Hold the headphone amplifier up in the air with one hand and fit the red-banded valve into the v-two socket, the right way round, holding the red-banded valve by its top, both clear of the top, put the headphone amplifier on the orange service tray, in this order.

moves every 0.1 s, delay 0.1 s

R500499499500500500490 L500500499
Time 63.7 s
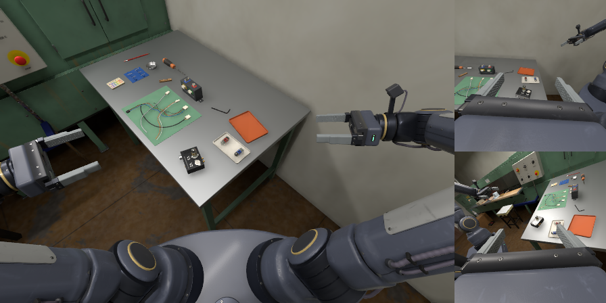C556 R565604338408530526535533587110e590539268 L423597317577519561562500421110e425534248

R498501501501499499500 L502502501
R494504504501497498480 L505506504499501501500
R489508509502494497500 L510514510498502503500
R484513514504491496480 L515521516498503505500
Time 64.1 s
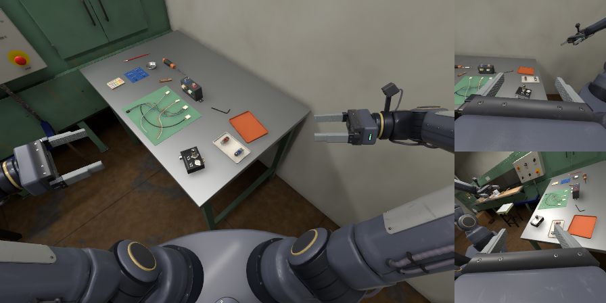C556 R563605339408531523533532589093e590540269 L424599319578520560561500421110e424534248

R479517519505488494500 L519528521497504506500
R475520522506485492490 L523534524496504507500
R473522523507484491500 L525537526495504507500
R473524524507485491490 L525537526495504508500
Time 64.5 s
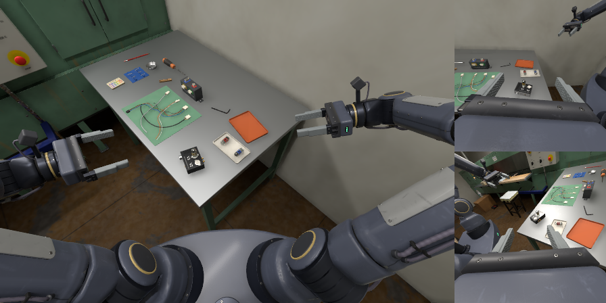C556 R552614349409540505515521597070e595546282 L435614330579531553555501417110e418537257

R474524524507485492500 L525538525495504508500
R474524523507484492490 L525538525496505508500
R474523523507485491500 L523538525496505508500
R473524524507485491490 L524539525496504508500
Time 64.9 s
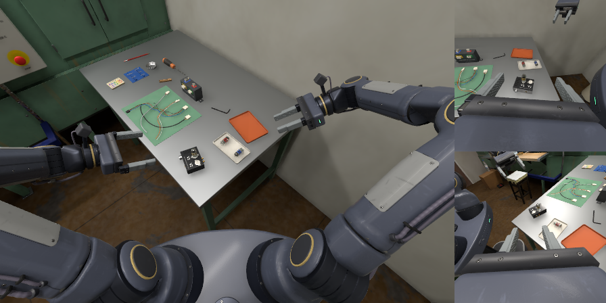C556 R542624358414550491496512599050e596553295 L444628339578542546550502413110e414540267

R474525524507484491500 L524540524495504508500
R475526523507484491494 L524540523495504508500
R475526524507484491500 L523541522496504508500
R475526523507484492500 L522542520496504507500
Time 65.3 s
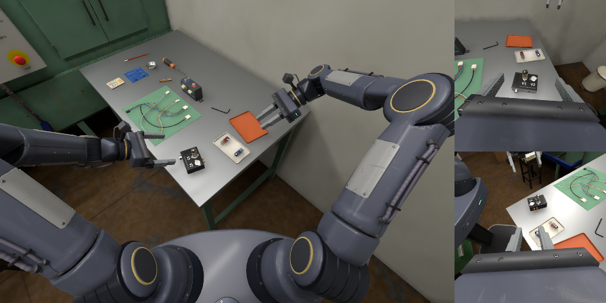C557 R531635369425562477474504596034e589562311 L455646350576554537544501410110e412547283

R476527523507484492500 L519539517496504506500
R477528522507485491500 L516533513497503505500
R476529522507485491500 L512525508498502504500
R477529521507485491500 L507517504
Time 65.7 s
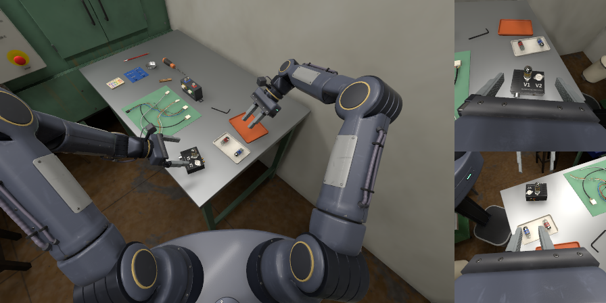C557 R521647379440573467452500588034e576573326 L462662356573561530538500408110e413557299

R478531520507485492500 L504509502500500502500
R479533519507485492500 L502503500500500501500
R482532515506487493500
R485530511505489494500
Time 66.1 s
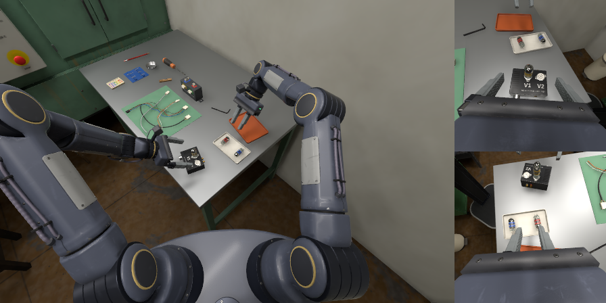C557 R512660388458583463434499575034e559587336 L464665357572563529538500407110e414560303

R489524507504493496500
R493518504502495498500
R498509501501498499500
R499503499
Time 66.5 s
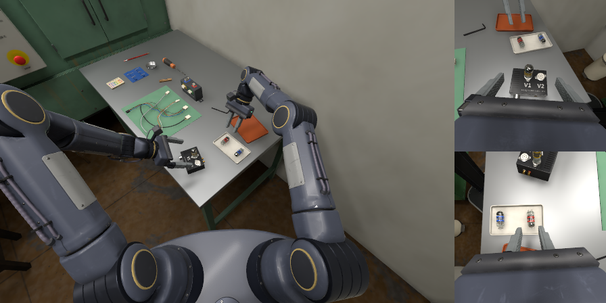C557 R508670391466586462426500567034e549600339 L464665357572563529538500408110e414559303

hold
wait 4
R501499498
L501499499
R501498498
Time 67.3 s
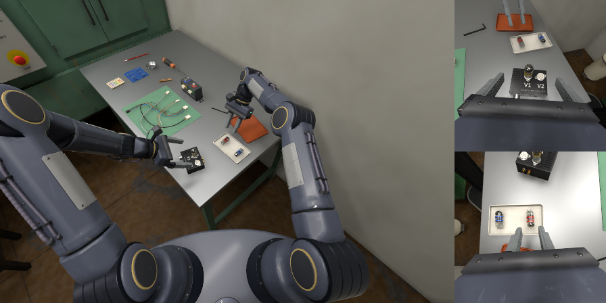C557 R508670391466586463426500568034e548600339 L464665357572563529538500408110e414559303

hold
hold
R500503498 L502503500
R498507496 L504508501
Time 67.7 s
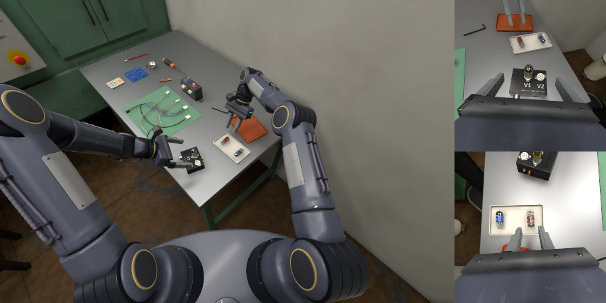C557 R508670391466586463426500568034e548600339 L464665358572563529538500408110e414560303

R496513495501500500500 L508515502501499500500
R495515495 L511519503
R496516495 L511520503
R497514495 L510518504
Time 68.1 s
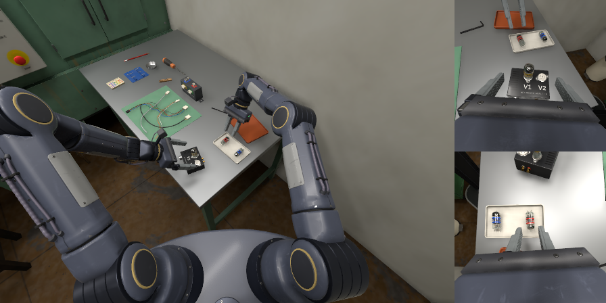C557 R506675390466587463426500568034e548600339 L467671359572563530539500408110e413564307

R497512495 L510515503
R498510495 L510514503
R499508496 L508511502
R499504497 L505506501
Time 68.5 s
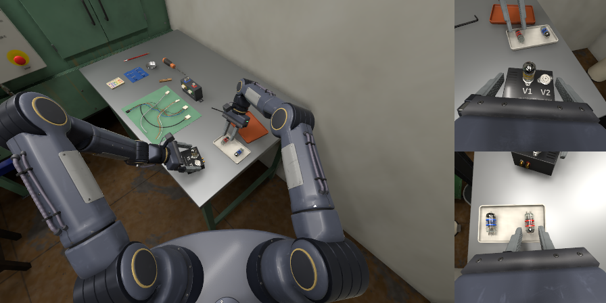C557 R505681388466587463426500568034e548602339 L472679361572563530539500408110e413572313

R499502498 L502502500
hold
R501499499
R501499499500500500466 L501499499500500500460
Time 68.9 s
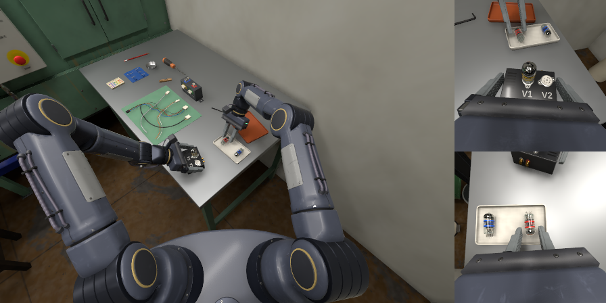C557 R504682388466587464426500568034e548603339 L472680361572563531539501408110e413573313

L501499499500500500460
L500500499500500500460
L500500499500500500460
L500500499500500500490
L500500499500500500490
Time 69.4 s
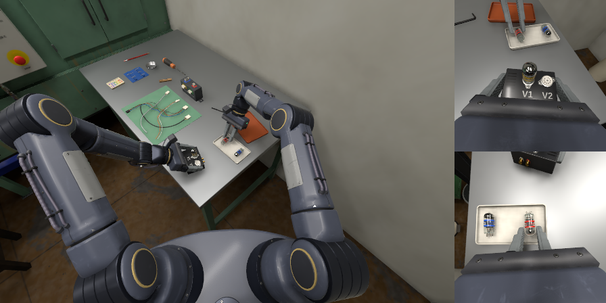C557 R504682388466587463426500568021e548603339 L472680361572563530539500408100e413573313

L500500499500499500490
hold
L500500499500500500500
hold
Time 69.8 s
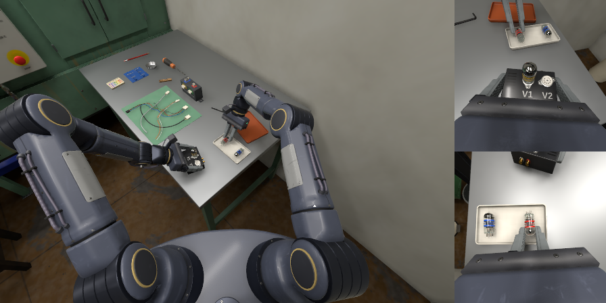C557 R504682388466587463426500568020e548603340 L472680361572563531539500408100e412573313

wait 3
R500498499 L501499499
R500496498 L501498499
R501492498502498501500 L501496499
R501488498504496502500 L501493499
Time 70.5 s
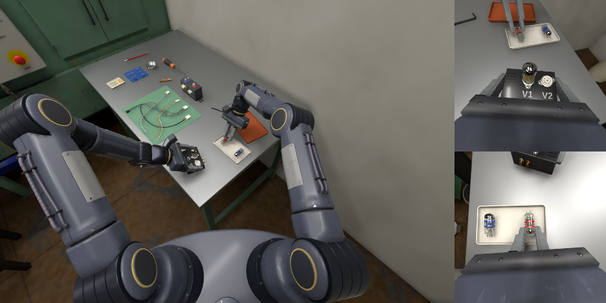C557 R504681387466587464426499567020e548602339 L472680361572563531539500408100e413573313

R501484498506494503500 L501491499
R501483498508492504500 L501491499
R501483499511489505500 L501489499
R501484498512487505500 L502488499
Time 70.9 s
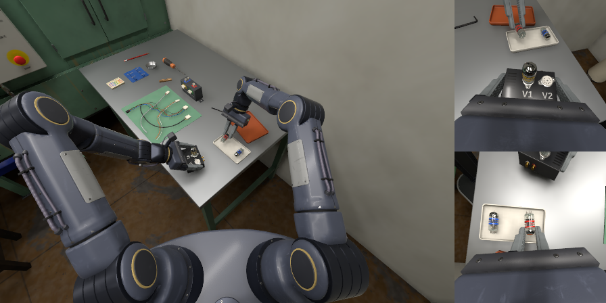C557 R504674387465589470419487557020e552591337 L473677361572563531539500408100e414570312

R501484498513487506500 L502487499500501500500
R501484497513487506500 L503487499500502500500
R501484497513487506500 L504487500500504500500
R500485496513487506500e518484492 L504487500500504500500
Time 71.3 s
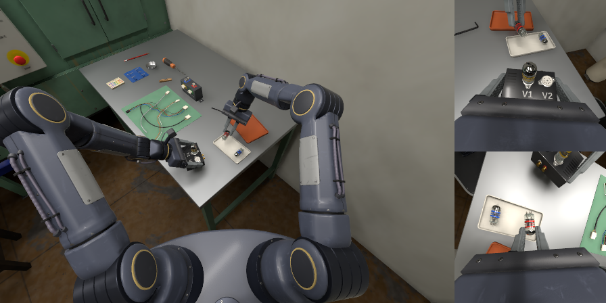C557 R505669387463591479412473539020e556584335 L474672361572563529537500407100e415567310

R500485496513487506500 L504488499500504500500
R501485495513487506500 L505488499500504500500
R501485495513486507500 L506488500501505500500
R501485494513486507500 L507489500501505500500
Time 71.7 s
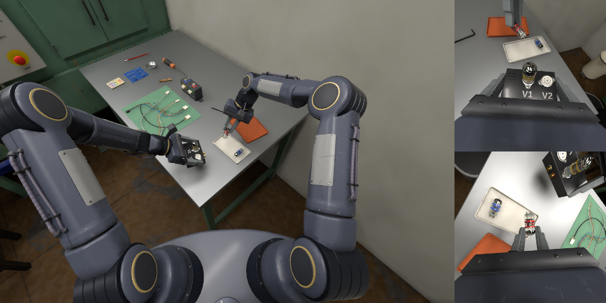C557 R505662385457590490410458511020e566575330 L476667361574563524530500405100e419563309

R500485494513487506500 L507490500500504500500
R500485493513487506500 L507490500500504500500
R500485492513487506500 L507491500500505500500
R501486492512487506500 L509491500500505500500
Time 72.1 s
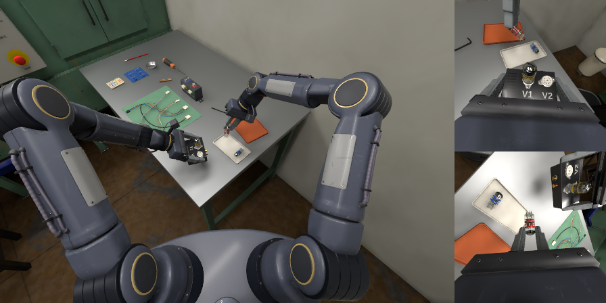C557 R505657383452587498413452488020e572571326 L478664361575563520525500403100e421561309

R501486492513487506500 L510492500500504500500
R500486491513487507500 L510492501500504500500
R500486491513487507500 L509493501500505500500
R500487491512487506500 L509494500500505500500
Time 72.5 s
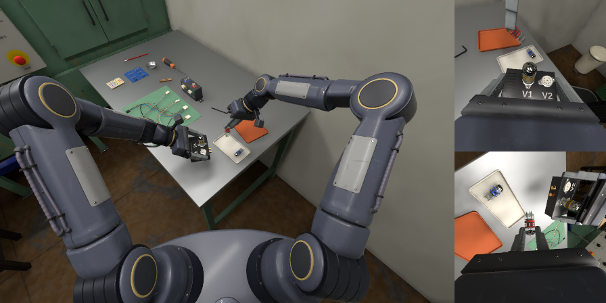C557 R504651380444582504423449462020e580569322 L482661362577563514518500402100e424560310

R500486490513487506500 L510495500501504500500
R500486489513487506500 L511495501501504500500
R500487488513487506500 L511495501500504500500
R500488489513487506500 L511496501500504500500
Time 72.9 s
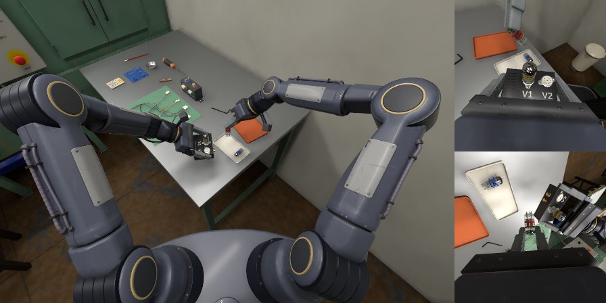C557 R504645376436576508436453439020e588569317 L487659363577563509511501401100e427560311

R500489488513487506500 L510497501500505500500
R500489487513486507500 L511497501500505500500
R499489486513486507500 L511497501500504500500
R499490486512487506500 L511498500500504500500
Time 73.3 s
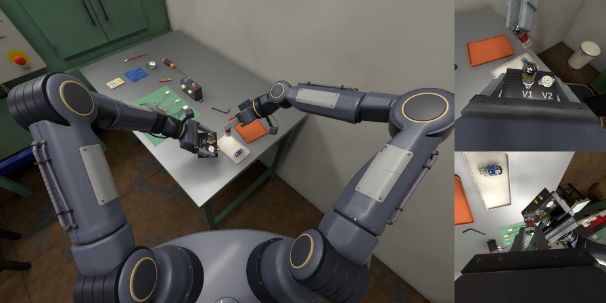C557 R504640370426567508457463418020e599573313 L492658363578563503504500400100e431561313

R499490486513487506500 L511498501500505500500
R499492485513487506500 L510499501500505499500
R498494485513487506500 L510499501501504499500
R497496484513487506500 L510499501501504500500
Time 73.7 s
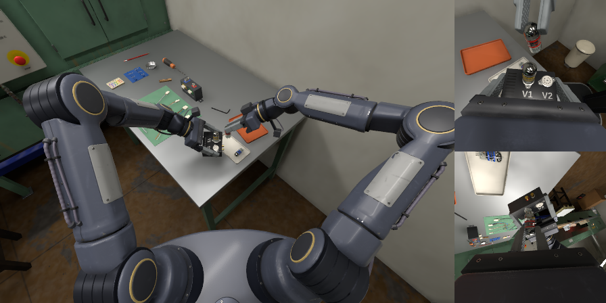C557 R504637364420560506476477405020e606579310 L496658364578562498497500400100e434563316

R495499484512487506500 L511499501500504500500
R495502486512488506500 L510500500500504500500
R494505488510489505500 L509500501500504500500
R494507490509491504500 L508500500500504500500
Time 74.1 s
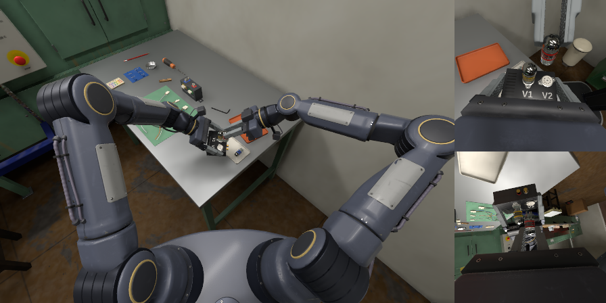C557 R502638359415553501493492401020e610586310 L500659365578563494492500400100e436564317

R494506493506494503500 L507500500500503500500
R496505495504496502500 L505500500500502500500
L503500500
R499501498 L502499500500501500500
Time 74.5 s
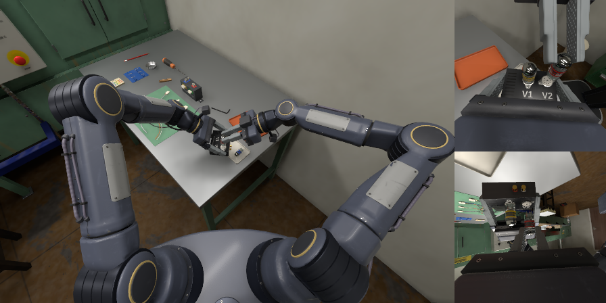C557 R500640357413549498502500400020e612593312 L503660365577563490487500401100e439566319

hold
hold
L499499499
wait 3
R499499499
R498499499 L499498498
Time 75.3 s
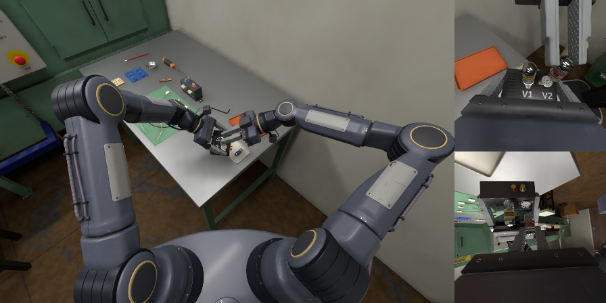C557 R500641357413550498502500400020e612593312 L504660365577563490487500401100e439567320

Re499503502
hold
L499499499
hold
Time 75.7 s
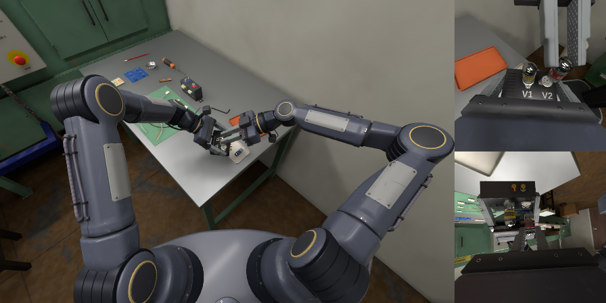C557 R499641357413550498502500400020e612594312 L504659365577563490487500401100e439566319

R500500500
R501502500
R501504500500499499500
R501505500
R501505501500499500500
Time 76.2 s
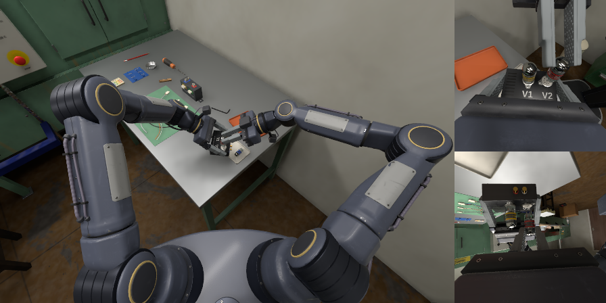C557 R500642357414550497503500400020e611595313 L504660365577563490487500401100e439566320

R501505501501499500500
R500505500
R499505499
R499505498
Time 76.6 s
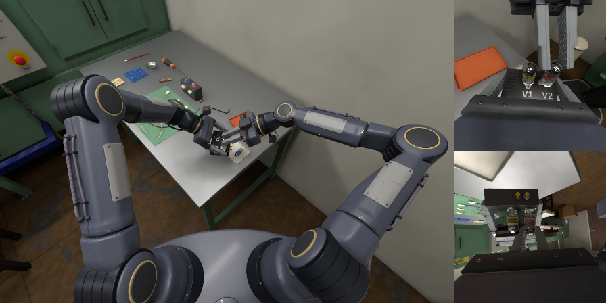C557 R500644358414550497504501400021e611596313 L503660365577563490487500401100e439566319

R500506499
R500507499
R500508499
R500509499
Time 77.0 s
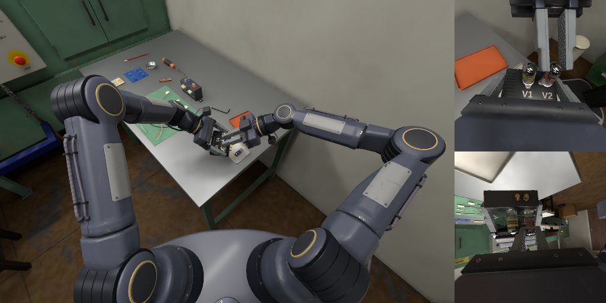C557 R500646358413549497504501400020e612598313 L503660365577564491487501401100e439567320

R500510498
R500511498
R500511498
R500511499
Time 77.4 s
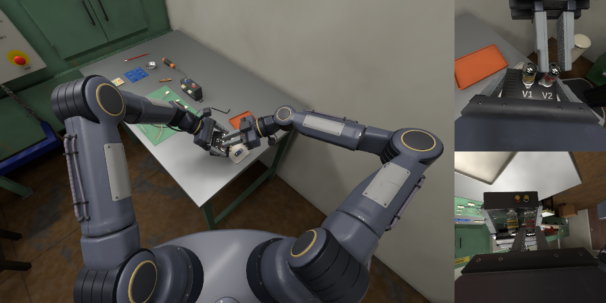C557 R500647358413549497504501400020e612600313 L503661365576564491487502401100e439567320

hold
hold
R500507499
R500502498
R499497498
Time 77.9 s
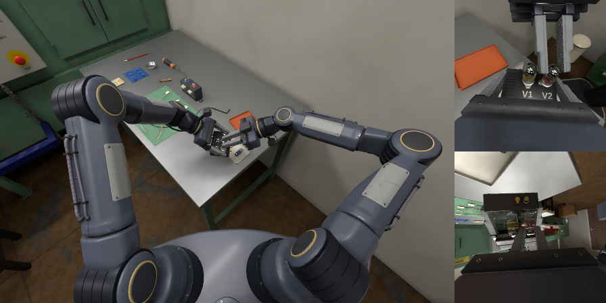C557 R500648358413549497504501400020e612600313 L504661365576564491487502401100e439567320

R499493498
R499492499
hold
R499496499
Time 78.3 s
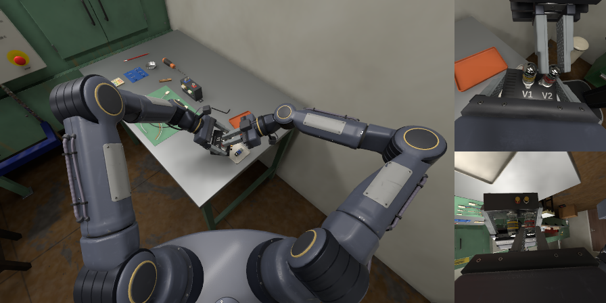C557 R500645358414551497504501400020e611597313 L504659365577562490487500401100e439566319

hold
hold
R500499499500500500500
hold
R500499499
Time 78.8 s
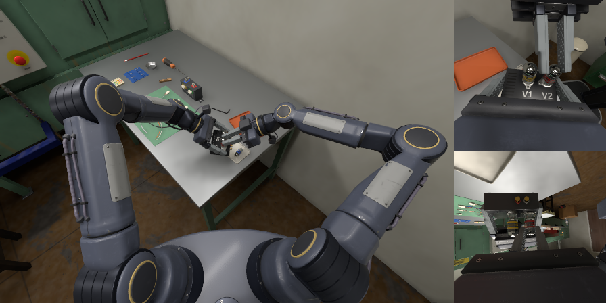C557 R500645358414551497504501400020e611597313 L504659365577562489487499401100e439566319

hold
R500498499500500500510
R500498499500500500504
R500497498
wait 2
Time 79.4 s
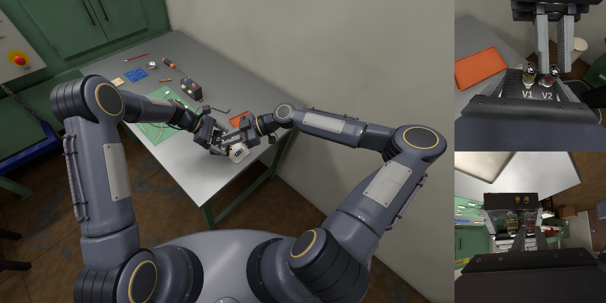C557 R500645358414551497504501400024e611596313 L503659365577563490487500401100e439566320

hold
R500501499
R501499499
R502496499
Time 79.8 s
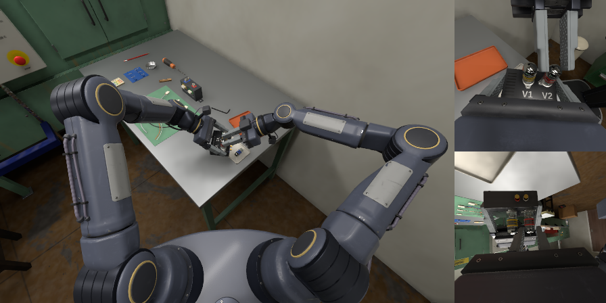C557 R500645357414551497504500400024e612596313 L504660365577563490487500401100e439566319

R504491499
R505488499
R507485499 L500498501
R509484499500500500530 L502498503501499500500
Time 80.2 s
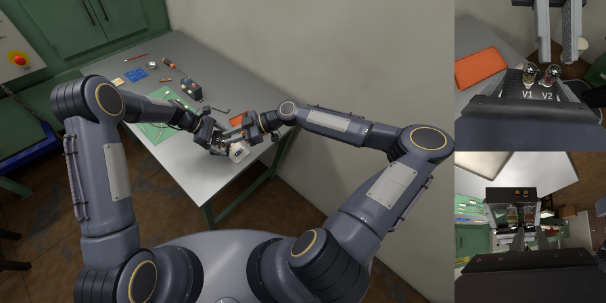C557 R503641357414551497504500400024e613594311 L504659365577563490487500401100e439567320

R516483498 L506497509501496500500
R524482496500500501540 L511496516500493500500
R531485494500500501540 L516495524500490500500
R536491492500500500535 L520496531500487500500
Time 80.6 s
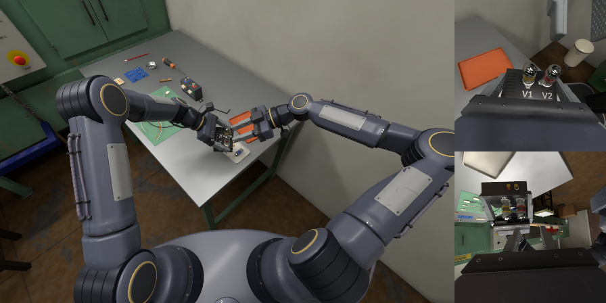C557 R513634356413550497503500400056e618591303 L508659372577563497496500400100e442567321

R530496492 L522497534500486500500
R520500493 L523499536500485500500
R510501496500499500500 L524502538500484500500
R503500498 L523504538501484500500
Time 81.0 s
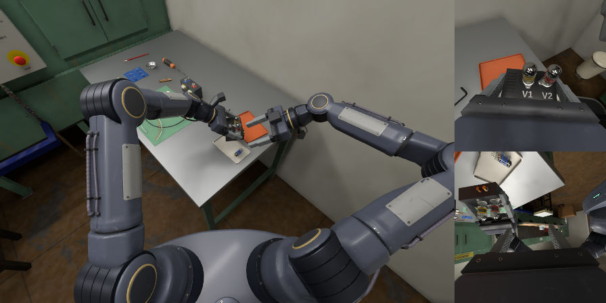C557 R522633354414550497504500400077e622590296 L518659388576563513518500402100e450572324

L522506538501484500500
L521508536500484500500
L520513534500484500500
L518518530501486500500
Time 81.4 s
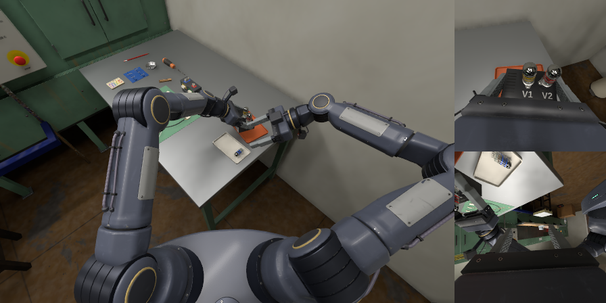C557 R522633354414550497504500400077e622590296 L528663404571564530540500408100e461580327

L514520524501490500500
L510519517501493500500
L506515510500495500500
L502510505
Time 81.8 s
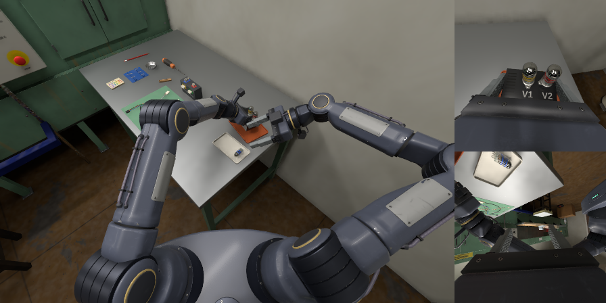C557 R522633354414550497504500400077e622590296 L534672412567564539550500413100e468590330

L500504502
hold
hold
L499502498
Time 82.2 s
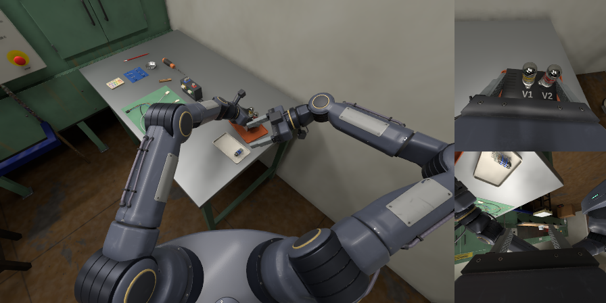C557 R522633354414550497504500400077e622590296 L534673413567564539550500414100e468591330

L499506498501500499500
L498510498
L498510499
L498508499
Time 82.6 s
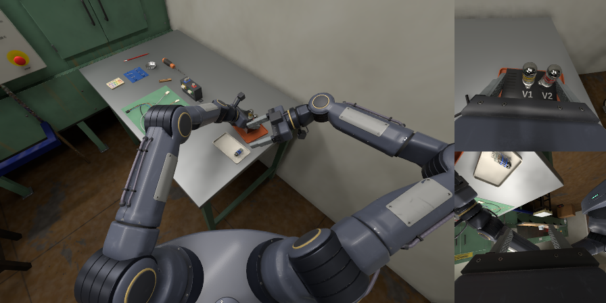C557 R522633354414550497504500400077e622590296 L534677412567563539550500414100e467594331

L499506499
L499503499500500499500
L499501499
hold
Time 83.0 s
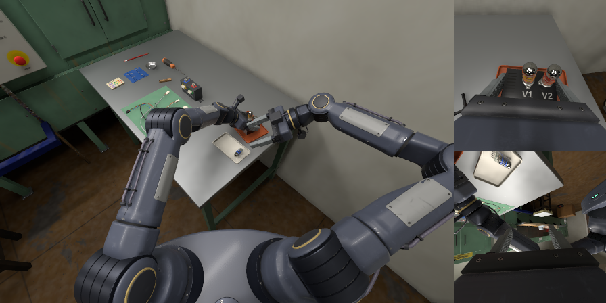C557 R522633354414550497504500400077e622591296 L534679413568562539550500414100e467596332

hold
R499499499 L499498499
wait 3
L499499499500500500510
hold
hold
